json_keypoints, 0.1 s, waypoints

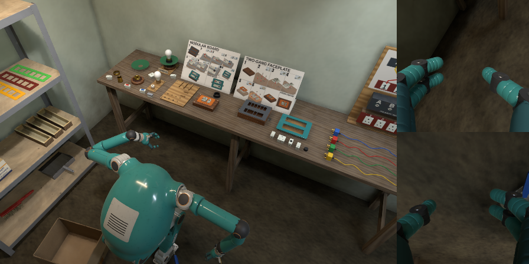R 100 -447 264, 0 21 -98, -70 70 14, 70, tips 0 -44 146, 12 43 147, -12 43 146. L 499 273 592, 63 -36 -69, -75 -51 -42, 50, tips 0 34 145, 12 -33 146, -12 -33 147. Base. Camera -511 -703 2171, 58 35 -73, 52 -86 0
{"right": {"points": [99.6, -471.4, 381.7, 131.7, -477.8, 257.8, 68.6, -415.3, 270.8], "thumb": [0.0, -44.1, 145.6], "index": [11.5, 42.7, 146.5], "middle": [-11.5, 42.8, 146.3]}, "left": {"points": [423.1, 316.3, 675.1, 472.2, 255.5, 577.5, 525.1, 291.3, 607.1], "thumb": [0.0, 34.2, 145.3], "index": [11.5, -33.1, 146.4], "middle": [-11.5, -33.4, 146.5]}, "base": [0.0, 0.0, 0.000]}

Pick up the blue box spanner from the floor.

{"right": {"points": [93.3, -460.6, 377.6, 122.0, -464.2, 254.3, 65.6, -406.9, 266.3], "thumb": [0.0, -39.1, 145.6], "index": [11.5, 37.7, 146.5], "middle": [-11.5, 38.8, 146.3]}, "left": {"points": [423.7, 316.8, 675.1, 472.4, 255.9, 577.4, 525.3, 290.8, 607.1], "thumb": [0.0, 33.7, 145.1], "index": [11.5, -32.9, 146.4], "middle": [-11.5, -33.3, 146.6]}, "base": [-0.5, -0.3, 0.000]}
